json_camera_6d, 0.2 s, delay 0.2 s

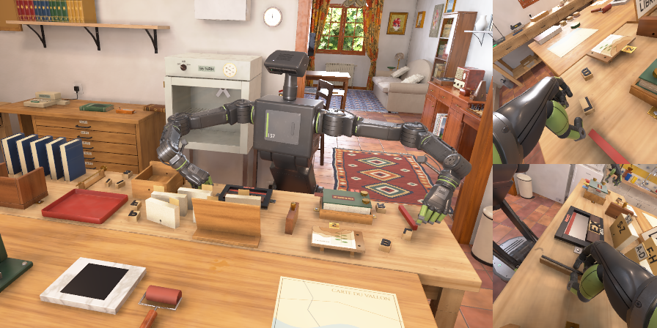R -177 107 1469, 8 79 61, 95 12 -27, 2, tips 18 34 107, 18 56 109, 6 45 63, -10 43 56, -22 41 51. L 562 190 1190, -30 85 44, 53 -24 81, 31, tips 16 -15 107, 16 -78 108, 6 -44 74, -10 -40 66, -21 -39 60. Base. Camera 643, 3 -93 -36
{"right": {"position": [-0.177, 0.107, 1.469], "rotation": [0.290, -0.607, 0.740, 0.954, 0.121, -0.275], "gripper": 0.002, "thumb": [0.018, 0.034, 0.107], "index": [0.018, 0.056, 0.109], "middle": [0.006, 0.045, 0.063], "ring": [-0.010, 0.043, 0.056], "little": [-0.022, 0.041, 0.051]}, "left": {"position": [0.562, 0.190, 1.190], "rotation": [-0.797, -0.474, 0.374, 0.527, -0.243, 0.815], "gripper": 0.031, "thumb": [0.016, -0.015, 0.107], "index": [0.016, -0.078, 0.108], "middle": [0.006, -0.044, 0.074], "ring": [-0.010, -0.040, 0.066], "little": [-0.021, -0.039, 0.060]}, "base": [0.000, 0.000, 0.000]}

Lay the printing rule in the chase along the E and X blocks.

{"right": {"position": [-0.173, 0.096, 1.464], "rotation": [0.295, -0.607, 0.738, 0.952, 0.123, -0.279], "gripper": 0.000, "thumb": [0.018, 0.039, 0.104], "index": [0.021, 0.049, 0.105], "middle": [0.006, 0.045, 0.062], "ring": [-0.010, 0.043, 0.056], "little": [-0.022, 0.041, 0.051]}, "left": {"position": [0.561, 0.189, 1.190], "rotation": [-0.798, -0.474, 0.374, 0.526, -0.243, 0.815], "gripper": 0.031, "thumb": [0.016, -0.015, 0.107], "index": [0.016, -0.078, 0.108], "middle": [0.006, -0.044, 0.073], "ring": [-0.010, -0.040, 0.066], "little": [-0.021, -0.039, 0.060]}, "base": [0.000, 0.000, 0.000]}
